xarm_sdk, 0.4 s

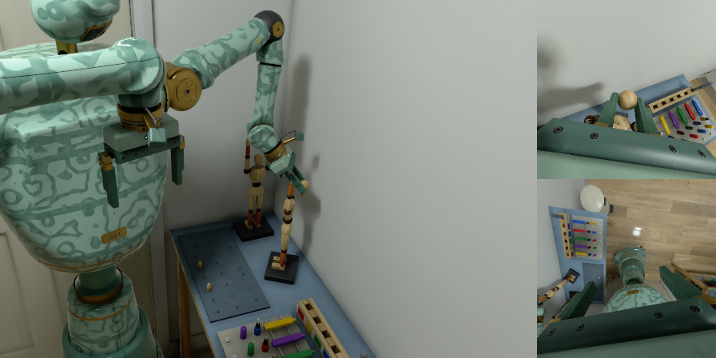R 348 -18 645, 0 1 -100, 0 -100 -1, 110. L 179 583 346, 54 41 -74, 62 -79 1, 29. Base. Camera 965 -336 1080, -61 60 -51, 67 74 7
right.set_servo_cartesian([347.8, -17.8, 645.3, -179.7, 0.0, 0.0])
right.set_gripper_position(850)
left.set_servo_cartesian([179.3, 583.1, 345.8, 178.8, -42.3, 38.8])
left.set_gripper_position(227)
base.move(0.0, 0.0, 0.0)

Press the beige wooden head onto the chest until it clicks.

right.set_servo_cartesian([347.7, -18.1, 645.4, -179.7, 0.0, 0.0])
left.set_servo_cartesian([175.8, 580.5, 345.5, 178.9, -42.3, 38.8])
left.set_gripper_position(1)
base.move(0.0, 0.2, 0.0)
